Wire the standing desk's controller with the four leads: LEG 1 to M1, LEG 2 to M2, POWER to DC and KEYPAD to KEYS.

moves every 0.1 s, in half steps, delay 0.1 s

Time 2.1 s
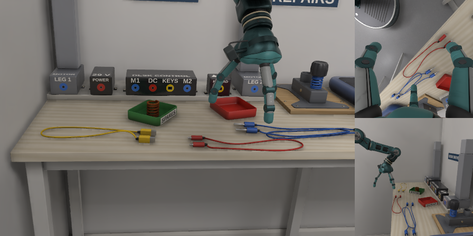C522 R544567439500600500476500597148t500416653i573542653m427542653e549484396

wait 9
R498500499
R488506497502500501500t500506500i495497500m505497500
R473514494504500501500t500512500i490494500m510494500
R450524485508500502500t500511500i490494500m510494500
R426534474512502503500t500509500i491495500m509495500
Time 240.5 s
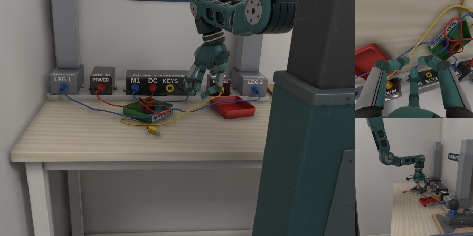C522 R516583502471593524426462556023t500480652i517510653m483510653e550519439

R451502440471572533500
R451504442462570529500
R450506444455568524500
R451510446449566518500
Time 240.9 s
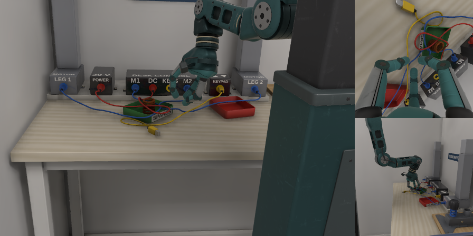C522 R506583489463590521475469592023t500480652i517510653m483510653e552520434

R454514451444562513500
R460518459444554504500
R467518469449542497500
R478514483461526493500
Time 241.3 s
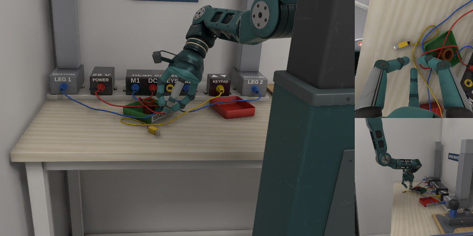C522 R497587478463593500519508598023t500480652i517510653m483510653e550519439

R488508492473512492500
R497502497485504495500
R501500498
hold
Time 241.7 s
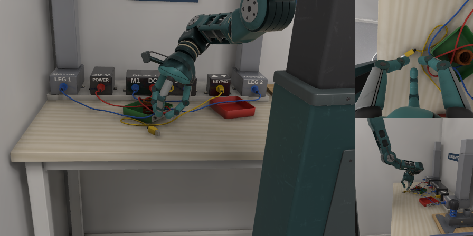C522 R494588476467593486528524593023t500480652i517510653m483510653e547517444

R500500500
R498502501
R481510501
R466520501
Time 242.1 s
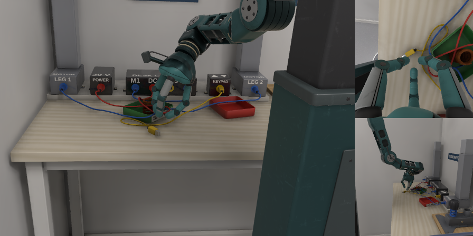C522 R494588476467593486528523593023t500480652i517510653m483510653e546517445

R468530501500502500500
R479532502
R491526502
R498518499
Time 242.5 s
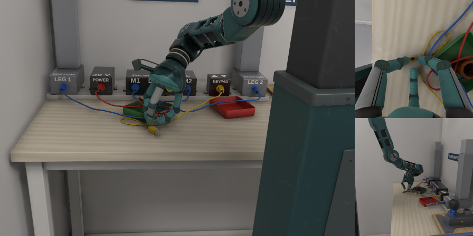C522 R488595476467593487529524593023t500480652i517510653m483510653e542515450

R497510497502500499500
R492504491506500495500
R490504491510500488500
R490504491513500485500
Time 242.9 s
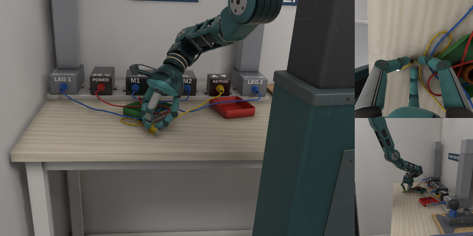C522 R487596475469595489529520593023t500480652i517510653m483510653e541515448

R490504491513500483500
R492506491511500483500i498499499m501499499
R492506493508498479500t500504498i494496497m506497497
R492506493505498476500t500505498i492496496m507496496
